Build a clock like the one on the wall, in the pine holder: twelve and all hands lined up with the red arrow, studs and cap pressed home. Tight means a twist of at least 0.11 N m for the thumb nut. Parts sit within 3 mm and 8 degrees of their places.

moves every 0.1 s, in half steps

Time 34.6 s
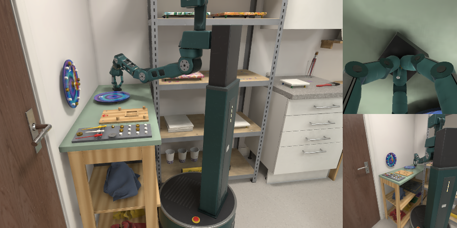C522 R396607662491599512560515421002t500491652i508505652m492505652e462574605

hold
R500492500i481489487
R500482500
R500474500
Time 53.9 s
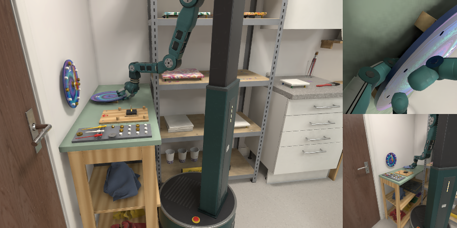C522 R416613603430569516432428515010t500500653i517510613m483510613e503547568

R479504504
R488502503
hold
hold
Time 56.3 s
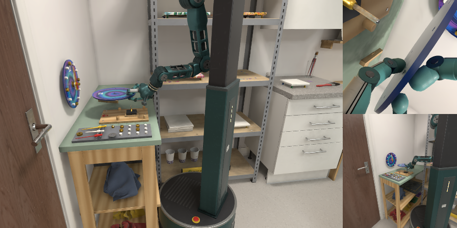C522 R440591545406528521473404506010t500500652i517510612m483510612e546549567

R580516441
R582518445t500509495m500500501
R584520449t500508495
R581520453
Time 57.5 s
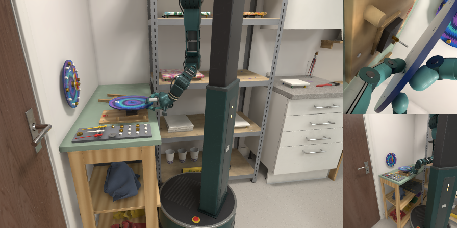C522 R467598528406528520472404507010t500500653i517510612m483510613e535549579

R496518499498496493500
R497526500499498494500i500500501
R500528500t500507495
R500526500
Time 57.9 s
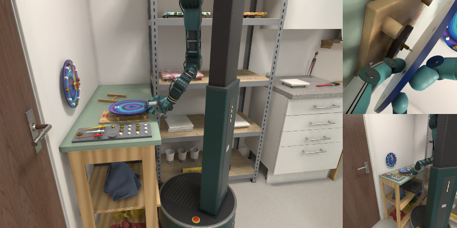C522 R467604528407532519469405507010t500500653i517510613m483510613e535549578

R500524500i500500501m501500500
R500514500
hold
hold
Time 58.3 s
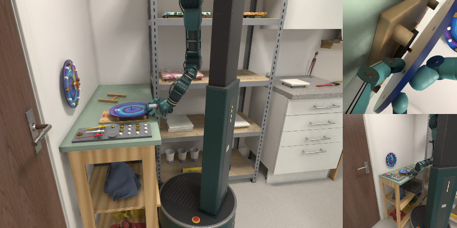C522 R466607528407532519469405507010t500499652i517510613m483510613e535549577

hold
R500502500499500494500
R500504500498500489500t500509495
R498504499496500482500m500500499
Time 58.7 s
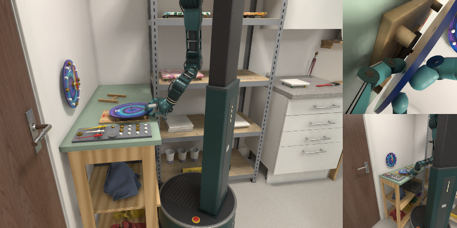C522 R466608528409538519463407508010t500501652i517510613m483510613e536549577

R498502499495500476500t500508496
R500502500494500475500
R503502500495500474500
R503502500496500472500t500503498m499500501
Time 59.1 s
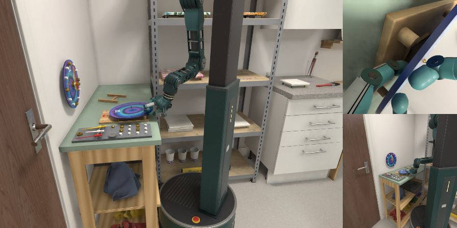C522 R467609528419556517445417511014t500506650i517510613m483510612e539549575

R507502498495500471500t500502499
R525502494493500472500t500501500i500500499
R543500490495500476500t500499501
R558496489498500486500
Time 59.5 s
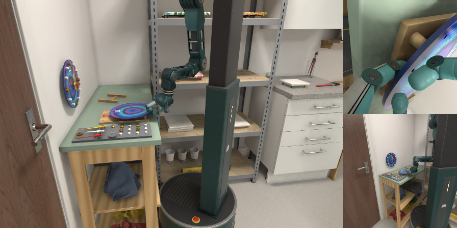C522 R472610526430570514431429514014t500505650i517510613m483510613e540549573

R566490490500500497500t500499500
R554466491500500507500t500498500
R535444494502500514500t500498501
R519446495503500512500t500496502
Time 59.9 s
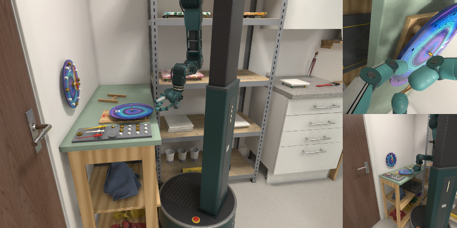C522 R484602524428568514434426514012t500503651i517510612m483510613e537548580

R508458496503498510500
R499476494502488507500
R493492490505470506500
R486496482510446507500
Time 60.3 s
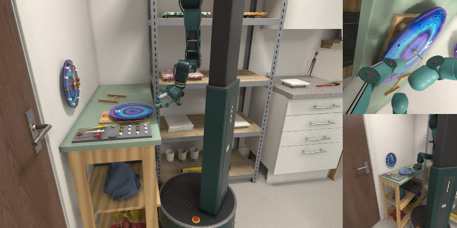C522 R484596522422562504438422500010t500500652i517510612m483510613e535548583

R481494473511426508500
R476494469514416511500
R473494467517412513500
R471492465522412514500
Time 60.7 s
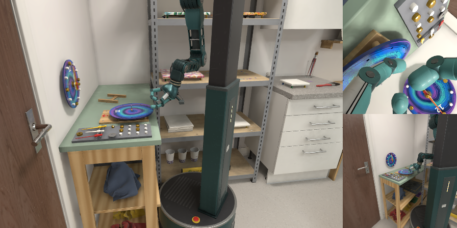C522 R478595514428558462459420456010t500500652i517510612m483510613e543545586

R474492465525414514500
R473492462528414516500
R472492461529414517500
R471492463535414517500
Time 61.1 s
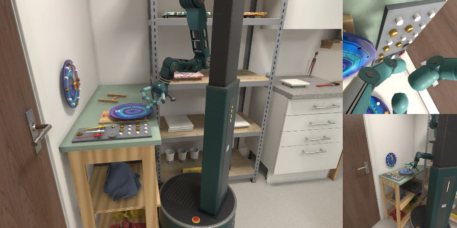C522 R473593505455562436507431428010t500500652i517510612m483510613e548547577

R471492463537416518500
R472492461539418518500
R473492459542418517500
R473490459545420517500
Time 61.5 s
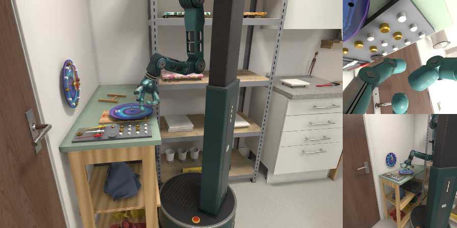C522 R468592498483576437554454430010t500500652i517510612m483510613e536551564

R473490459548422516500
R474492458551424516500
R476492456553426516500
R477490457553430516500
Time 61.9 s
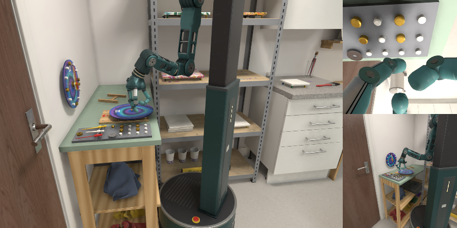C522 R462590488502596472594488467010t500500652i517510612m483510613e520551548

R478492460552434514500
R483494469542450512500
R490496480527468508500
R496498492512484504500
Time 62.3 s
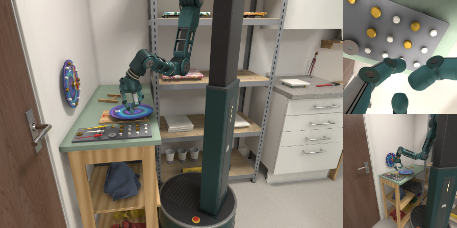C522 R458589483500600498600500496010t500500652i517510612m483510613e513548535

R498498499504494501500
hold
hold
hold
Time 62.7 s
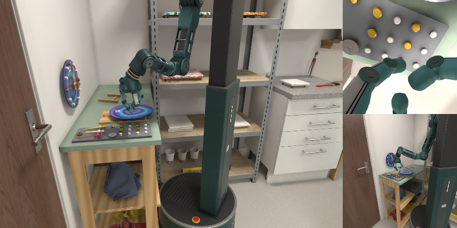C522 R458589483500600500600500499010t500500652i517510612m483510613e513548535

Rt500489504i502501510m498501510
Rt500463509i516509530m485509530
Rt500436505i539522539m461522539
Rt500431497i547527529m453527529
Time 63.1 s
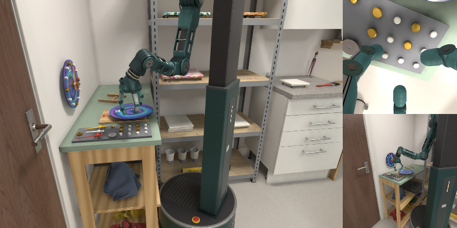C522 R458589483500600500600500499078t500453661i541524648m459524649e513548535

Rt500451492i541524511m459524511
Rt500475493
hold
hold
Rt500504500i495497500m504498500
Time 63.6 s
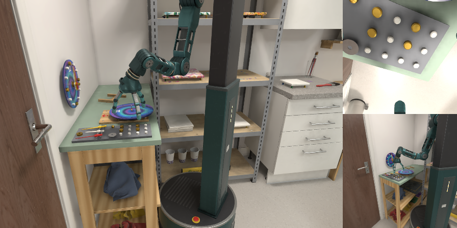C522 R458589483500600500600500499148t500416653i572542653m428542653e513548535

Rt500513502i487493503m512493503
Rt500535507i475486506m525486506
Rt500537505i475486504m525486504
Rt500536502i475486502m525486502
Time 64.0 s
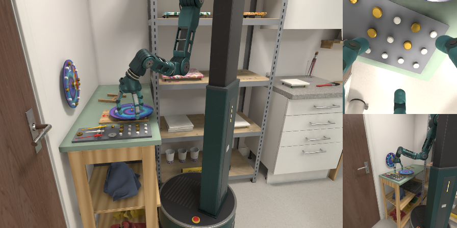C522 R458589483500600500600500499089t500452659i548528658m452528658e513548535

Rt500521498i475486498m525486498
Rt500515496i478487496m522487496
Rt500512495i483490495m517490495
Rt500509495m510494496
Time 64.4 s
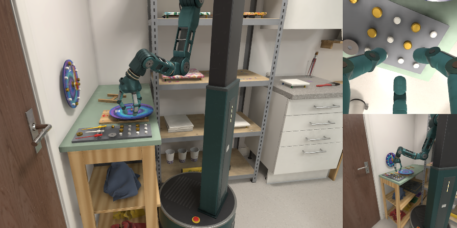C522 R458589483500600500600500499037t500473654i523513653m476514654e513548535

Rt500505497m505497498
hold
hold
R510512497500504500500t500485494i513507493m487507493
R522526491500510500500t500489489i508505485m492505485
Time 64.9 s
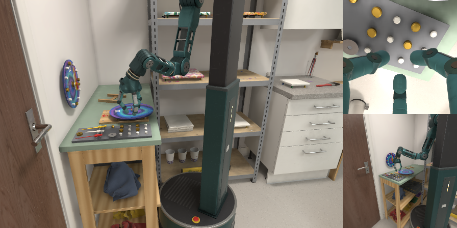C522 R459590482500600500600500498035t500474651i522513651m478513651e513548535

R539544482500518500500t500494485i506503485m494504485
R552558474500524500500t500504489i498499490m502499490
R559566472500526500500t500506495i493496497m507496497
R555564474500524500500i495497499m505497499
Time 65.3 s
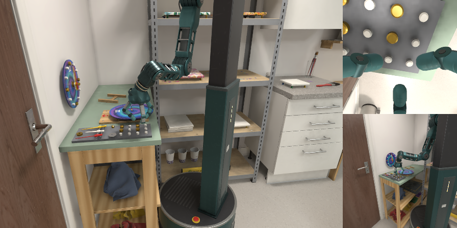C522 R469602478500600500598500481042t500470637i525514636m475514637e516548533

R535552484500516500500t500503499i496497500m504497500
R512538494t500505499i498499500m502499500
R501520498t500503498i491495496m509495496
R500506500t500502500i499499500m501499500
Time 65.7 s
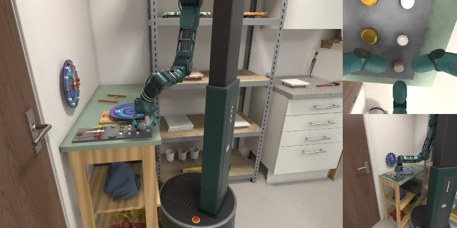C522 R474610475500600501597500474030t500475636i520511636m480511636e517547531

Rt500503499i496497498m504497498
Rt500501501i503502502m497502502
R500500500i499500501m500500501
R500508497t500501500i499500500m501500500
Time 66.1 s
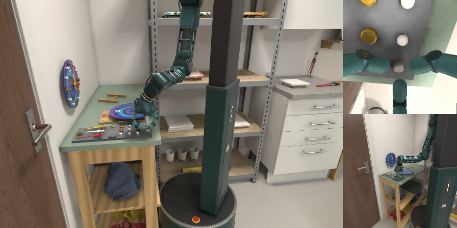C522 R474611475500600500597500475026t500477636i518510635m482510635e517547531

R499518494497500500500t500506497i491495495m509495495
R499518494t500502499i498499499m502499499
R501516498500500500500t500507497i493496496m507496496
R501510498t500499502i504502503m496502503
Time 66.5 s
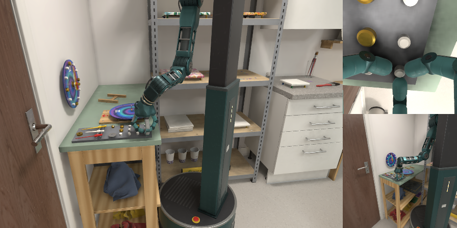C522 R474614474500600500597500475017t500481634i513508633m487508633e517547530

R500506500t500499502
hold
Ri503502502
Rt500498502i503502502m497501502
Rt500497502
Rt500501502i500500502m500500502
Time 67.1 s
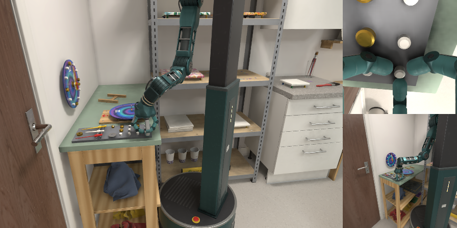C522 R474615474500600499597500475020t500482635i516509635m484509635e517547530

R500502500t500504501i497498501m503498501
R500500500
R502500501t500505500i496498500m504498500
Rt500504500i496498500m504497500
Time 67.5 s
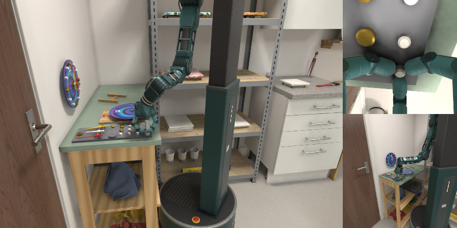C522 R474614474500600500597500475014t500485636i513508636m487508637e517547530

R500500500t500504500i496498500m504497500
R500496500t500499500i499500500m504497500
R500482500t500501499i497499498m502499498
R500466507500502500500t500504496i493496494m506497494
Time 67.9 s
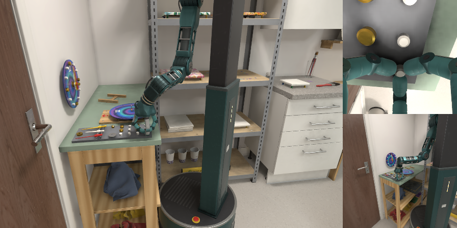C522 R474613474500600500597500475010t500486637i512507637m489506637e517547530

R498462536500514500500t500507495i491495493m508495493
R495466572500526500500t500505496i493496495m506496495
R495476602500536500500t500505497
R494482616500542500500i492495495m507496495
